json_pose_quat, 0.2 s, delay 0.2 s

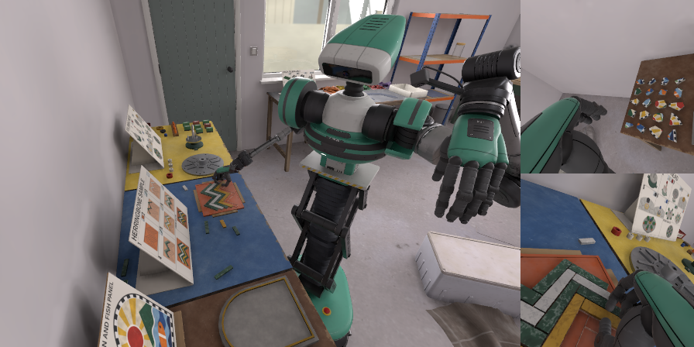R 124 -555 7, 19 -8 -98, 21 -97 12, 4, tips 18 33 107, 18 58 108, 7 45 63, -10 43 56, -22 42 51. L 445 318 564, 0 0 -100, -98 -19 0, 96, tips 15 12 123, 21 -106 124, 4 -106 125, -13 -107 122, -28 -104 102. Base. Camera 942 268 837, -69 -48 -55, -58 81 3
{"right": {"position": [0.124, -0.555, 0.007], "rotation": [0.050, 0.989, 0.109, 0.092], "gripper": 0.004, "thumb": [0.018, 0.033, 0.107], "index": [0.018, 0.058, 0.108], "middle": [0.007, 0.045, 0.063], "ring": [-0.010, 0.043, 0.056], "little": [-0.022, 0.042, 0.051]}, "left": {"position": [0.445, 0.318, 0.564], "rotation": [0.001, 0.773, -0.635, 0.000], "gripper": 0.096, "thumb": [0.015, 0.012, 0.123], "index": [0.021, -0.106, 0.124], "middle": [0.004, -0.106, 0.125], "ring": [-0.013, -0.107, 0.122], "little": [-0.028, -0.104, 0.102]}, "base": [0.000, 0.000, 0.000]}

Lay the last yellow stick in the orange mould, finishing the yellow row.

{"right": {"gripper": 0.007, "thumb": [0.018, 0.031, 0.107], "index": [0.018, 0.061, 0.108]}}
